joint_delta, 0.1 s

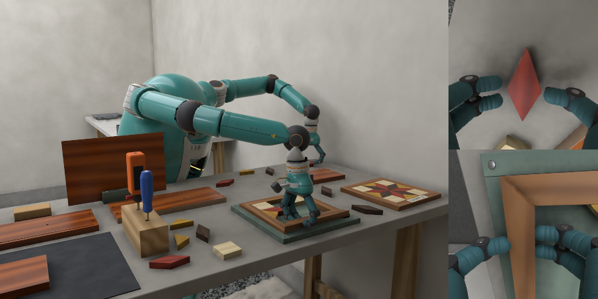R joints 94 44 -80 43 92 -75 -131, 672 -287 23, 9 -2 -100, -86 50 -9, 23, tips 0 -21 129, 12 18 130, -12 18 131. L joints 85 87 -87 100 -85 66 26, 460 406 13, 0 -1 -100, 100 -7 0, 43, tips 0 31 129, 12 -30 131, -12 -30 130. Torso joints 447. Base. Camera 985 -1182 432, -52 83 -21, 85 52 -1

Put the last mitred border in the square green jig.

R497500501500500503499485t500511496i500489494m500488493 L500500500501500500500501t500500500i500500500m500500500 B500500500
